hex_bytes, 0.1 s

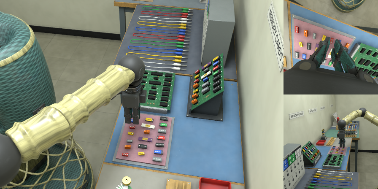R -34 833 745, 0 100 0, 15 0 99, 16. Camera 911, 0 69 72, 100 0 0

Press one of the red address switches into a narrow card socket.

80880F865800800800DC6
